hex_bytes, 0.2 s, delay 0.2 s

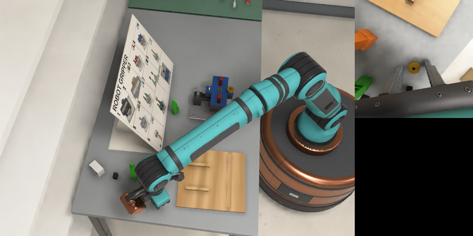R -55 1245 443, 0 100 0, 56 0 -83, 46. Camera 2082, 1 85 52, 100 -2 0

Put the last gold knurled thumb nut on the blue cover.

7FE7FA8007E6805800F17
